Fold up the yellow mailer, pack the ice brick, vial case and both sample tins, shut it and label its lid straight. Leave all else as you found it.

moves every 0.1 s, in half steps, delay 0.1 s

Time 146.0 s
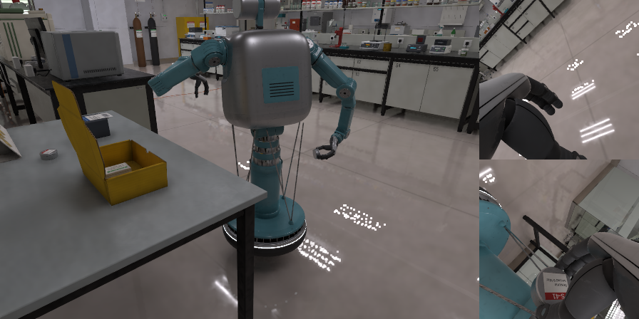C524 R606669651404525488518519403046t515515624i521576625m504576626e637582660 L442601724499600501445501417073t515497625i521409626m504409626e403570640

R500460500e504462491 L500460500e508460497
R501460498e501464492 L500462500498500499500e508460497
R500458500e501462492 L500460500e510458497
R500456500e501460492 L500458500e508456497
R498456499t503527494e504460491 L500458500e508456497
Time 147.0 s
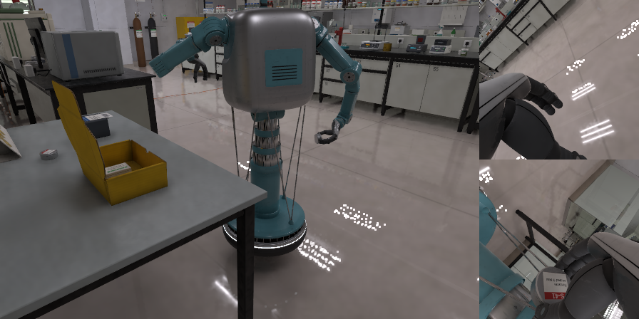C524 R606646651404525488518519403046t516515624i521576625m504575626e638561655 L442579724500600500445500417073t515497625i521409626m504409626e407547639

R500456500498500499500e502460494 L500458500e507456498
R501458498e500462494 L500458500e507458498
R501458498e498462493 L500460500e507460498
R500462500e496466494 L500464500e509460499
R500468500e492470499 L500470500e510462497
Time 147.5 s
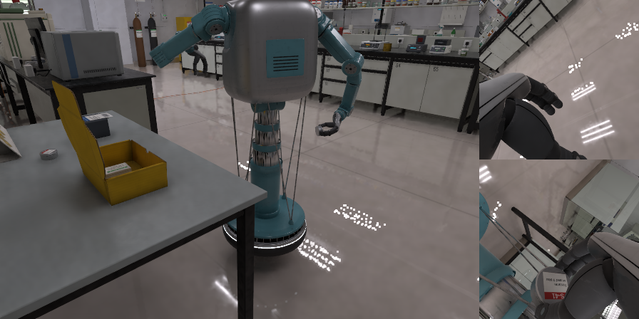C524 R606635650404526487517518403046t516515624i521576625m504575626e639550653 L442568724500600500445500417073t515497625i521409626m504409626e409536638

R500476500e492478499 L500478500e507470498
R500482500e497484497 L500484500e504482500
R500490500e500492496 L500490500e504492501
L499494502
R500498500
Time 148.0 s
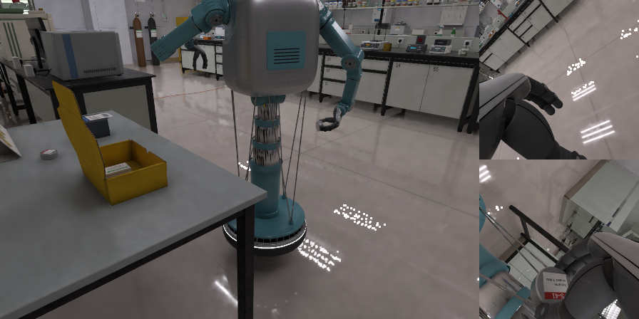C524 R606629650404526487517518403046t516515624i521576625m504575626e637545653 L442563724500600500445500417073t515497625i521409626m504409626e411530638

hold
hold
L500498500498500499500
R493500506505496504500
R481502521515490512500t500527494 L500500500500500500500
R472502532522484520500
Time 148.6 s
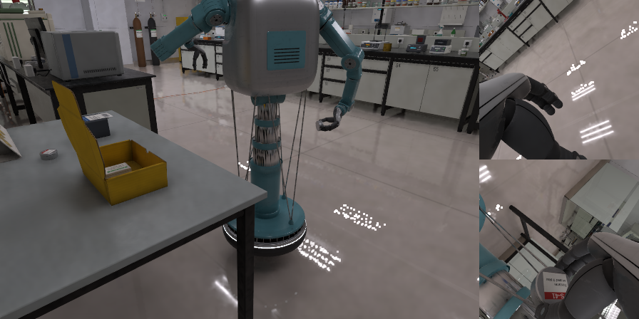C524 R605629651404525487518519404046t516515624i521576625m504575626e637545653 L442562724500600500445500417073t515497625i521409626m504409626e411530638

R468502537525482523500
R468500537525482523500
R466500536525482523500
R466500536526482521500
R466498538526482521500
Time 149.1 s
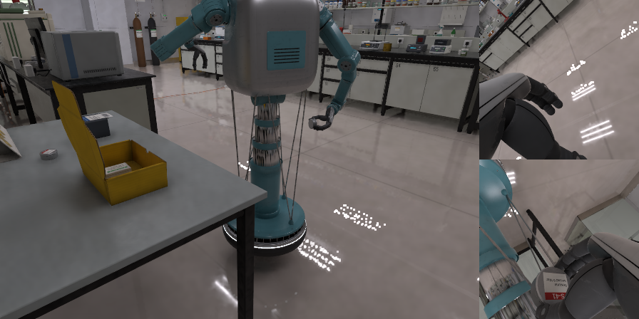C524 R597629659404510475527544414046t515515624i521576625m504576626e634548658 L442562724500600500445500417073t515497625i521409626m504409626e411530638

R468496537528480522500
R466496538527480524500
R466496536525482523500
R466494536525482523500
R466494536526482521500
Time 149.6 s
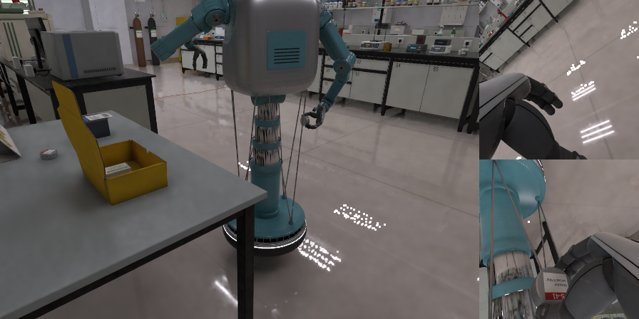C524 R588628669409498459528569433046t515515624i521576625m504576626e631551663 L442562724500600500445500417073t515497625i521409626m504409626e411530638

R466494538526482521500
R466492536524480520500
R466490536524480520500
R465490536525480523500
R465490536526480521500
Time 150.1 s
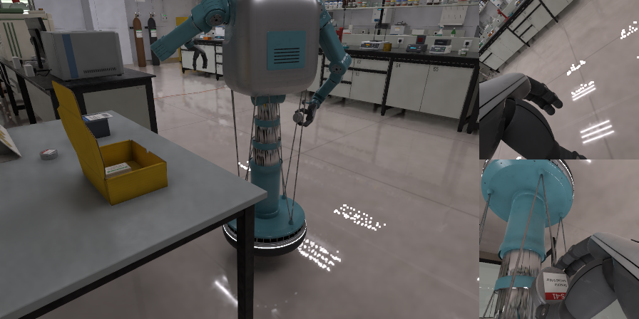C524 R580626678418493443523587457046t515515624i521576625m504576626e627553668 L442562724500600500445500417073t515497625i521409626m504409626e411530638

R465490536526480521500
R465490536526480521500
R465488536526480521500
R465486534526480521500
R464486531524480520500
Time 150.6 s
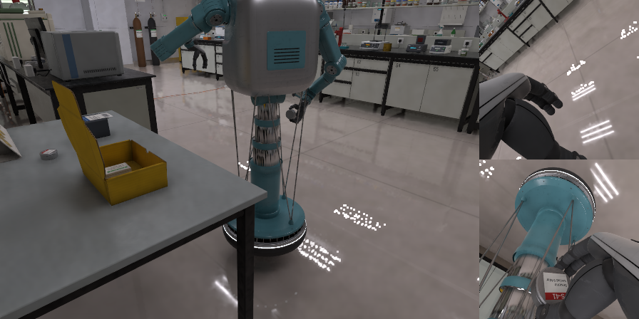C524 R571623687432494427510598483046t515515624i521576625m504576626e623555674 L442562724500600500445500417073t515497625i521409626m504409626e411530638

R464486531524480520500
R464486531527480519500
R464486531527480519500
R465484529526478521500
R467484530525478518500
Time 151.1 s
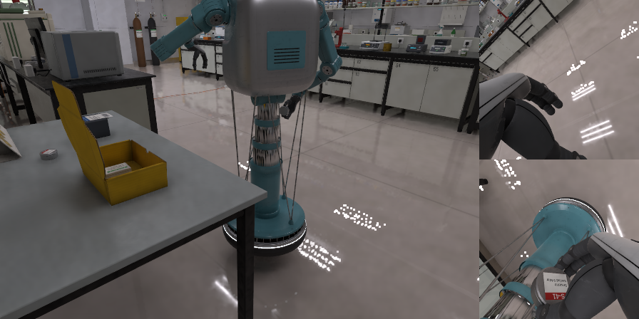C524 R562619695448502415493600507046t515515624i521576625m504576626e618556679 L442562724500600500445500417073t515497625i521409626m504409626e411530638

R472488523520482514500t503527494i500483497
R485494511
R497498503503498503500
hold
hold
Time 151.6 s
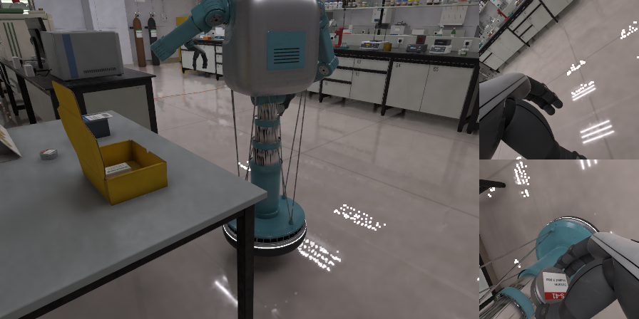C524 R557617699459510409481596519046t515515624i522576625m504576626e616556683 L442562724500600500445500417073t515497625i521409626m504409626e411530638

R487492512510492506500
R472486521522482515500
R464482527525478518500 L501500498
R466482526525476518500 L501502496500502500500
R466480526528476517500 L502504490500504500500
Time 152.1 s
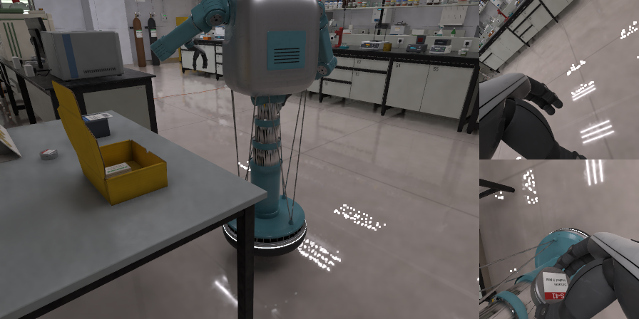C524 R553615703467518407470591528046t516515624i522576625m504576626e614556685 L442562724500600500445500417073t515497625i521409626m504409626e411530638

R466480526528478517500 L503508486500506500500
R467480524526478517500 L504508484500508500500
R467478524526478517500 L504508484500508500500
R468478522526476517500 L504508484500506500500
R468478522528476517500 L504508484500506500500
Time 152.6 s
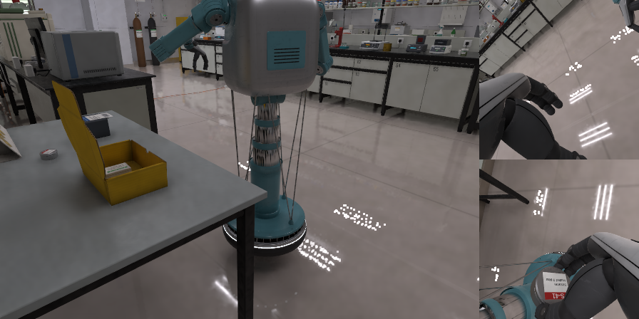C524 R545611709483537409449576540046t516515624i522576625m504576626e610555690 L443564721500600500440500420073t515497625i521409626m504409626e410530635

R468478522528478515500 L505508483500508500500
R470478523526478515500 L505508483500508500500
R470476521526476515500 L504508484498506499500
R470474521526476515500 L504508484498506499500
R469474518526476515500 L506510485500508500500
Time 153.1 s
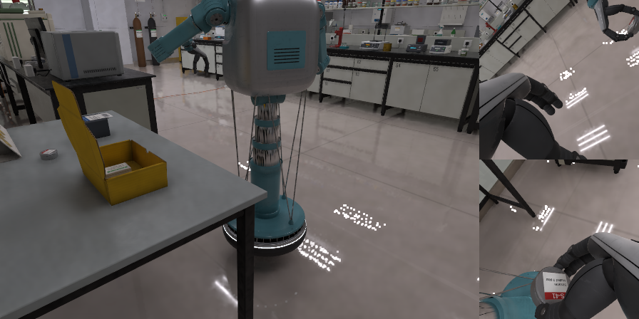C524 R537605716495557418430557544046t516515624i522576625m504576626e606555694 L444566716500600500436500424073t515497625i521409626m504409626e409530632

R469474518526476515500 L506508485500508500500
R471472519527476513500 L504508484500508500500
R471470519529478514500 L504508484500506500500
R472472517529478514500 L505508483501506498500
R473470515527476513500 L505508483501508498500
